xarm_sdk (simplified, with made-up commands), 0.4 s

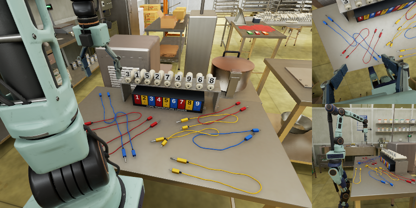R 424 115 1185, 3 -1 -100, -7 -100 0, 119. Base. Camera -110 -181 1465, 79 13 -60, 14 -99 -3
arm.set_servo_cartesian([423.6, 114.8, 1184.9, 179.7, -1.7, -4.0])
arm.set_gripper_position(735)
base.move(0.0, 0.0, 0.0)

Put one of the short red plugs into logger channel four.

arm.set_servo_cartesian([460.3, 67.5, 1105.0, 179.8, -7.7, -16.0])
arm.set_gripper_position(542)
base.move(-0.2, -0.2, 0.0)
